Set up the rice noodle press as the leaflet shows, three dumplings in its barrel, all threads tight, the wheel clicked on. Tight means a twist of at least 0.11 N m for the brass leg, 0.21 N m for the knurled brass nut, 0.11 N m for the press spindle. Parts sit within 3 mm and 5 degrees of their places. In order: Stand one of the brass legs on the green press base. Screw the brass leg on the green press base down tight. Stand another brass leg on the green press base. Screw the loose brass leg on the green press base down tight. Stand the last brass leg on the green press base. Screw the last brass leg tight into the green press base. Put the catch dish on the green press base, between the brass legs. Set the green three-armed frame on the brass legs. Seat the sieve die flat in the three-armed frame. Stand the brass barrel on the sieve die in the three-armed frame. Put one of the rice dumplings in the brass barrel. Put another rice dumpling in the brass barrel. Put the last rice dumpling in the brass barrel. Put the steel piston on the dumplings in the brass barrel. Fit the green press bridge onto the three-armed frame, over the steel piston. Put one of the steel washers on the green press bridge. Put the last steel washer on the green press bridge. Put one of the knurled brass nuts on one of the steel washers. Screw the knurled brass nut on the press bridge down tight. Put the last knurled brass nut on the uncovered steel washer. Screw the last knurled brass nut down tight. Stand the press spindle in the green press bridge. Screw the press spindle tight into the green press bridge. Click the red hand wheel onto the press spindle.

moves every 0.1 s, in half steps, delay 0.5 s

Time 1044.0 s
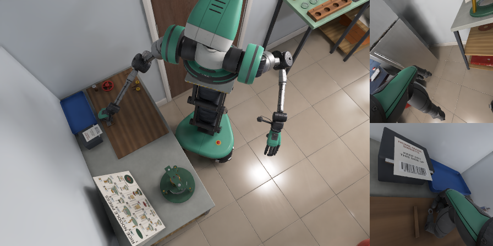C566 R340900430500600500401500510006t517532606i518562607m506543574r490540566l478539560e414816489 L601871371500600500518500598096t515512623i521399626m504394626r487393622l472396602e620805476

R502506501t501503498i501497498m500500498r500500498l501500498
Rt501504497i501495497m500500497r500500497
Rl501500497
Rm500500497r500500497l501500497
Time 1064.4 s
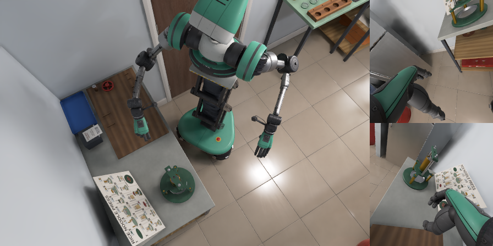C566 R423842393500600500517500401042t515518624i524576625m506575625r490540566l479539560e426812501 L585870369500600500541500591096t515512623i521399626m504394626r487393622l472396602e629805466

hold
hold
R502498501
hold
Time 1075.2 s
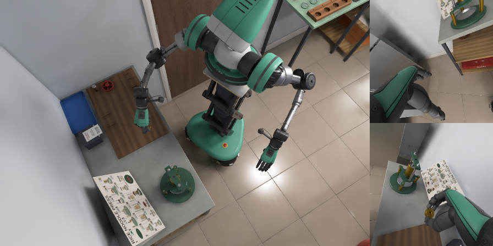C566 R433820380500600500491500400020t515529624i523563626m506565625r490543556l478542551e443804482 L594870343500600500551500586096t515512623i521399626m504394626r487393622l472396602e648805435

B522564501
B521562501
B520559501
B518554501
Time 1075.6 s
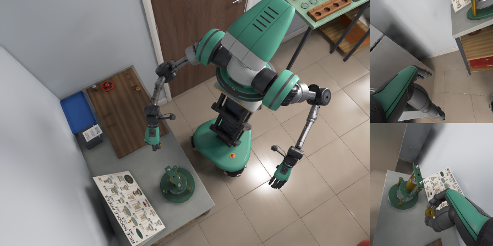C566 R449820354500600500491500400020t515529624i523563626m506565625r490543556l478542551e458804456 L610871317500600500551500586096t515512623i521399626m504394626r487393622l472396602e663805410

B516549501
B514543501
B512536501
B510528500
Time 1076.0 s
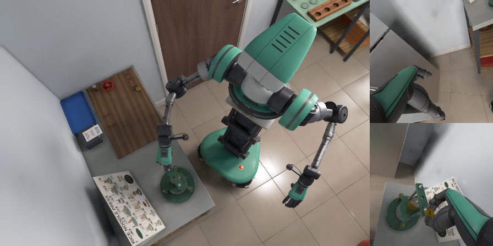C566 R464820329500600500491500400020t515529624i523563626m506565625r490543556l478542551e472804431 L625871293500600500550500586096t515512623i521399626m504394626r487393622l472396602e678805386

B507520500
B504511500
hold
hold
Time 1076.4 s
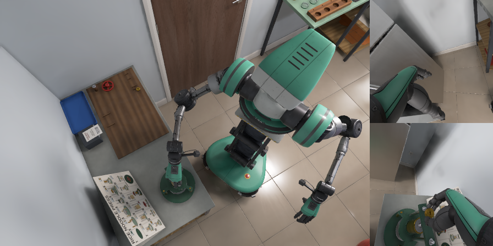C566 R475820311500600500492500400020t515529624i523563626m506565625r490543556l478542551e483804413 L636871275500600500550500586096t515512623i521399626m504394626r487393622l472396602e688805369

hold
hold
hold
hold
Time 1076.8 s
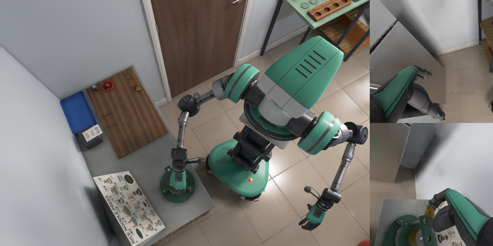C566 R478820306500600500492500400020t515529624i523563626m506565625r490543556l478542551e486804408 L639871270500600500550500586096t515512623i521399626m504394626r487393622l472396602e691805364

hold
hold
hold
hold
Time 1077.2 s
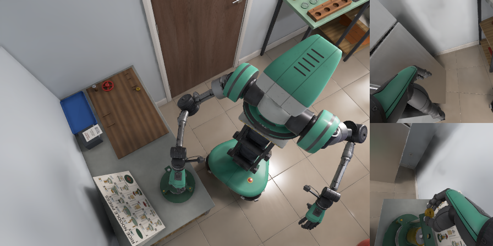C566 R478820307500600500492500400020t515529624i523563626m506565625r490543556l478542551e486804408 L638871271500600500550500586096t515512623i521399626m504394626r487393622l472396602e691805364

hold
hold
R493504501
R488510504
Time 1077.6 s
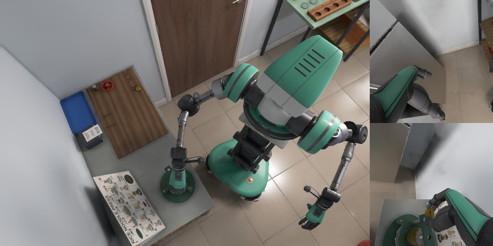C566 R478820307500600500492500400020t515529624i523563626m506565625r490543556l478542551e486804408 L638871271500600500550500586096t515512623i521399626m504394626r487393622l472396602e691805364

R485514505
R486512503
R486512503
R486512503
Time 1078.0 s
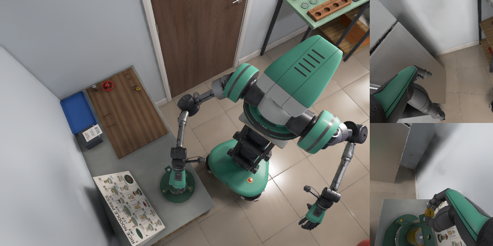C566 R477820307500600500492500400020t515529624i523563626m506565625r490543556l478542551e486804409 L639871271500600500550500586096t515512623i521399626m504394626r487393622l472396602e691805364

hold
R497500501t501509498i500495498
hold
hold
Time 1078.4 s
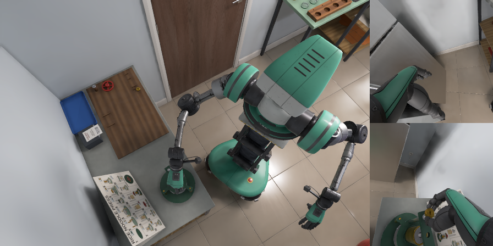C566 R474823307500600500492500400020t515529624i523563626m506565625r490543556l478542551e486804410 L638871271500600500550500586096t515512623i521399626m504394626r487393622l472396602e691805364

hold
hold
hold
hold
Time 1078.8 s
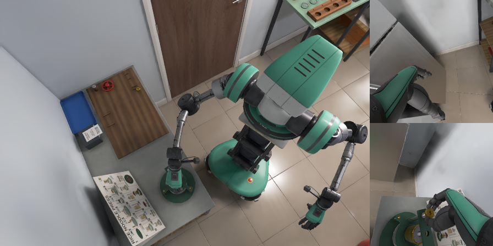C566 R473824308500600500492500400020t515529624i524563625m506565625r490543556l478542551e486804410 L639871271500600500550500586096t515512623i521399626m504394626r487393622l472396602e691805364

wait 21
Rt502510498i499496499
hold
hold
hold
hold
hold
hold
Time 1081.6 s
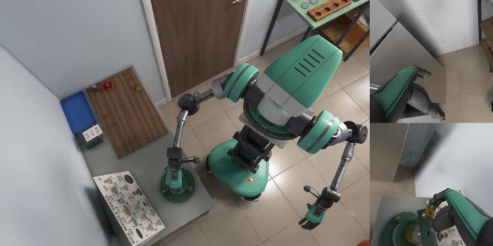C566 R473824308500600500492500400020t515529624i524563625m506564625r490543556l478542551e486804410 L639871271500600500550500586096t515512623i521399626m504394626r487393622l472396602e691805364

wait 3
R500504500
R502508501
R502512501
R502512501
R502512501
R500510500
R500506500
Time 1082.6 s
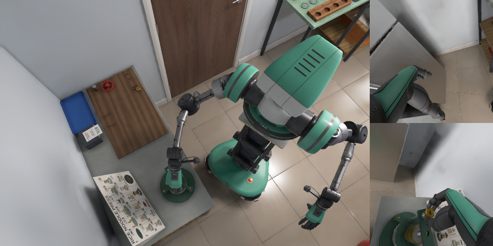C566 R473825308500600500492500400020t516529624i524563625m506564625r490543556l478542551e486805410 L639871271500600500550500586096t515512623i521399626m504394626r487393622l472396602e691805364

R500504500
hold
hold
hold
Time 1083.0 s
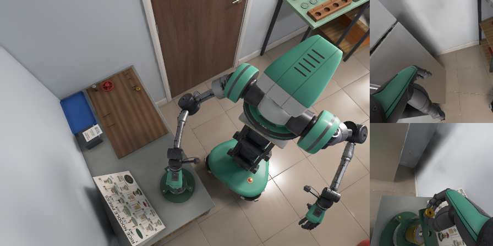C566 R474827308500600500492500400020t516529624i524563625m506564625r490543556l478542551e487806411 L639871271500600500550500586096t515512623i521399626m504394626r487393622l472396602e691805364

R500504500
R500510500500506500500
R500508500500536500500
R500502500502568501500t499510498
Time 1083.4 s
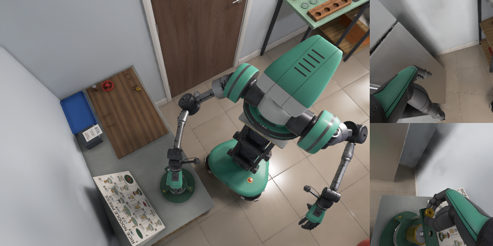C566 R473828308500600500492500400020t516529624i524563625m506564625r490543556l478542551e487806411 L639871271500600500550500586096t515512623i521399626m504394626r487393622l472396602e691805364

R500502500502584501500t500511497i499495499m500494498
R500502500499586502500t500512496i499494498m500493497
R498502499499586502500t501513496m500492497
R497502501502586501500
R499500502502586501500
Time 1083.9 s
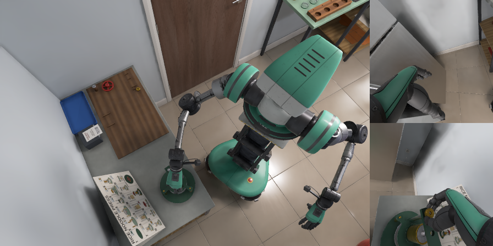C566 R473830308500600500473500404020t516529624i524563625m506564625r490543556l478542551e488808411 L639871271500600500550500586096t515512623i521399626m504394626r487393622l472396602e691805364

R499502502501580503500t501510498i499495499m500494498
R499500502502548501500t500503499i500498499m500498499
R498500504502508501500t500499500i500501500m500501500
R498500504500458500500t500499500i500501500m500501500
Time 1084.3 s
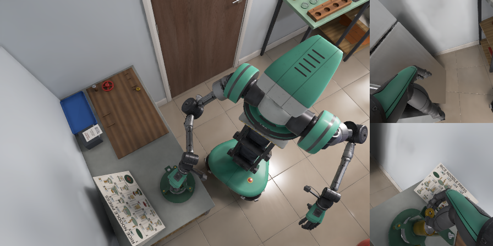C566 R473830307500600499420500440019t515530624i524562625m506565625r490543556l478542551e493811402 L639871271500600500550500586096t515512623i521399626m504394626r487393622l472396602e691805364

R498500504501418498500t500498500i500502500m500502500e468494567
R498498504501402498500t499498500i500502500m500503500
R499496502498398499500t499496500i500504500m500504500r500499501l500499501
R503496499498396499500i499505500r500497503l500500503
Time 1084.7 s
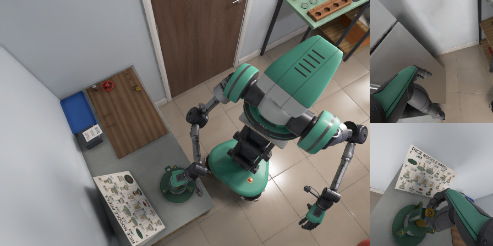C566 R473830307500600500402500481020t515529624i524563625m506565625r490543556l478542551e497812393 L639871271500600500550500586096t515512623i521399626m504394626r487393622l472396602e691805364

R501494498499398497500i499505500m500502500r500498506l500499504
R499494497497398497500i500502500r500499504l501497504
R498494499497398497500r500500503l501498505
R497496501496400498500r500501504
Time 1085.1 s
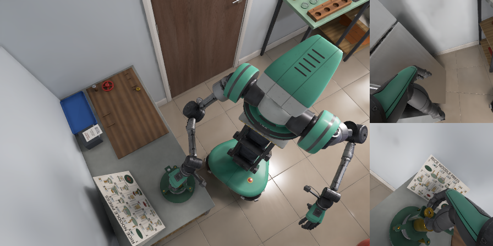C566 R473830308500600501428501430026t515526624i524567625m506568625r490543556l478542551e490810407 L638871271500600500550500586096t515512623i521399626m504394626r487393622l472396602e691805364

R498498499496398498500
R499498497497398497500r500501503l500500502
R502498496499400497500r500500502
R501500498500400500500
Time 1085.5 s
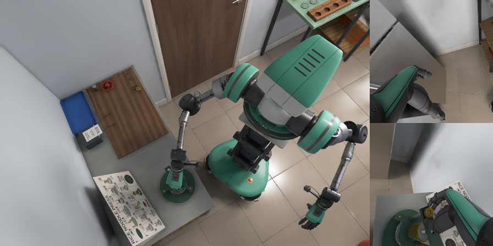C566 R473830308500600502497502400033t515523624i524571625m506570625r490540561l478539556e486805410 L639871271500600500550500586096t515512623i521399626m504394626r487393622l472396602e691805364

R500498500500406500500t500503500i500498500m500497500r500499501
R500496500498444499500t500508500i500492500m500492500
Rt500502500i500499500m500499500
R499500502502502501500t501506499i499497500m500498499r500500499l501500499
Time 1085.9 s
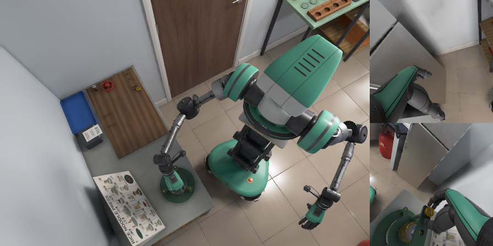C566 R473830308500600501567501426033t515523624i524571625m506571625r490541565l478539559e486797396 L638871271500600500550500586096t515512623i521399626m504394626r487393622l472396602e691805364

R500500500502516501500t501511497i499497499m500497498r500500497l501500497
R500500500500548500500
R500500500500580500500t501507498i500498499r500500497
R500500500499596502500t502508498i500498499r500500497l501500497
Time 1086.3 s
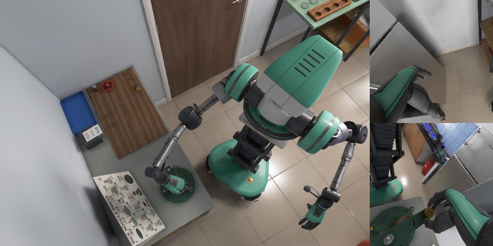C566 R473830308500600500596500471024t515527624i524567625m506566625r490540566l478539560e488789383 L639871271500600500550500586096t515512623i521399626m504394626r487393622l472396602e691805364

R502500501497600501500t502509498i499497499m500496499
R502498501498600499500t502510497i499495499r500500497
R503498499498598499500t502512497m500495499r500500497l500500498
R502500496498598499500t502511497l500500498
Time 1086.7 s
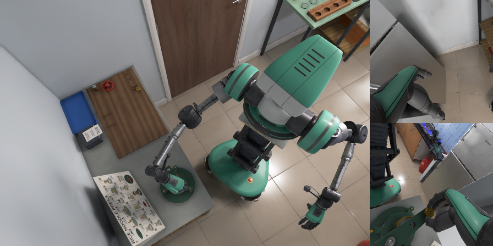C566 R473830308500600501585500448021t514529624i523566625m506566624r490540563l479539557e486796393 L638871271500600500550500586096t515512623i521399626m504394626r487393622l472396602e691805364

R503500499500598500500t502512497i499494499m500494498r500501497
R503500499499598502500l500501499
R502500496499600502500
R502500496502600501500
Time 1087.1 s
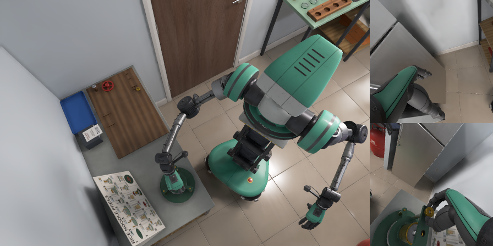C566 R473830308500600501527501404021t515530624i523566625m506566625r490540560l479539554e486804409 L639871271500600500550500586096t515512623i521399626m504394626r487393622l472396602e691805364

R502500496502600501500r499501499l500501499
R499500497502600501500
R499500497502594501500t502509498i500496499m499496499
R501500498504558502500t501503500i500499500m500499500r501500500
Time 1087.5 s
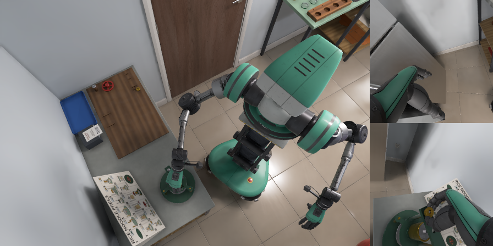C566 R473830308500600500454500411020t515530624i523565625m507565625r491541557l479540552e489808410 L639871271500600500550500586096t515512623i521399626m504394626r487393622l472396602e691805364

R500500500504512502500t500500499i500501500m500501500r501499501l500499501
R498500499502458501500t500499500i500502500m501501500e478494532
R497498501503418499500t501499500i500502500m500502500
R498498504503402499500t501498500i500503500m500503500
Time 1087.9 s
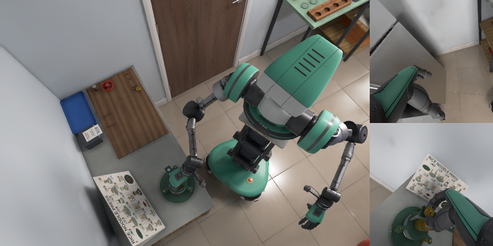C566 R473830308501600499406500466021t514529624i523565625m507565624r490541556l478541551e495811396 L639871271500600500550500586096t515512623i521399626m504394626r487393622l472396602e691805364

R499496502501400498500t500497500i500503500m500504500
R500498500499400497500t500497500m500502500r500500501l501500501
R498498499498400499500t500497500m500501500r500499502l501499504
R497498501498398499500i500501500m500501500r499501505l500499503
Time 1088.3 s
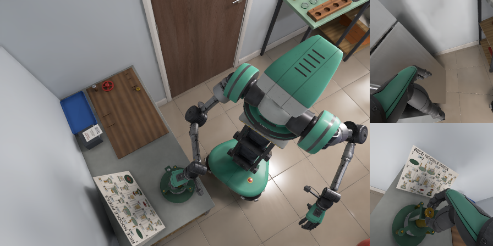C566 R473830307500600500408500460024t514527624i524566625m507566625r491541557l478540552e492810401 L639871271500600500550500586096t515512623i521399626m504394626r487393622l472396602e691806364

R497498501499398497500r499500504
R497500501499400497500r500499503l500500502
R498500499501400498500r500499503
R498500499501398498500r500500502
